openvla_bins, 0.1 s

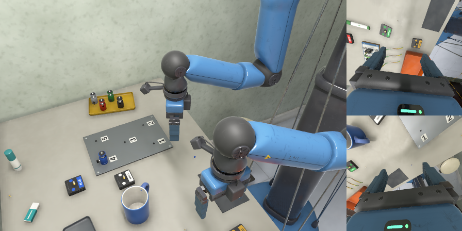R 4 31 897, 0 73 68, 2 -68 73, 94. L 109 201 663, 0 73 69, 88 -32 34, 94. Base. Camera 834, 0 -73 -69

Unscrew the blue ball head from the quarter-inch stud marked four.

128 128 128 128 128 128 255 128 128 128 128 128 128 255 130 123 130
